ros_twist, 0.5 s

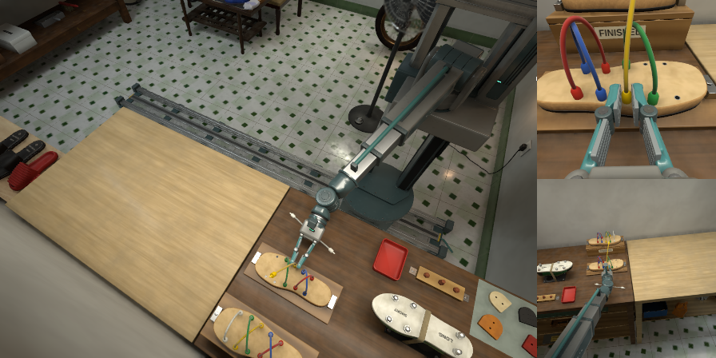R 848 -139 52, 96 5 -26, 6 -100 0, 12. Base. Camera 1109 -62 947, -45 -31 -84, -55 84 -1

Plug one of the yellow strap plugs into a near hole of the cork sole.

twist: {linear: {x: -0.002, y: 0.001, z: -0.003}, angular: {x: 0.00, y: 0.01, z: -0.01}}
gripper: {position: 0.027}
cmd_vel: {linear: {x: 0.000, y: 0.000}, angular: {z: 0.000}}
